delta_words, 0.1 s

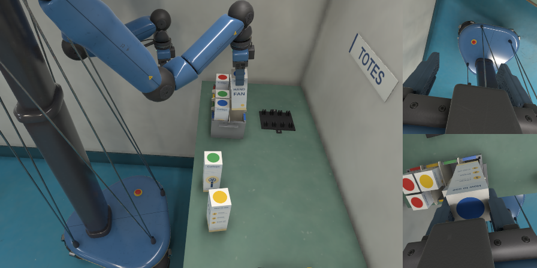R 150 513 818, 12 99 9, -6 9 -99, 55. L -136 607 972, 0 100 0, 19 0 -98, 94. Base. Camera 806, 2 70 71, 100 -3 0

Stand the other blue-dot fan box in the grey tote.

R right 10 down 17 away 7 tipnear 3 tipleft 4 close 6 L right 0 B500500500
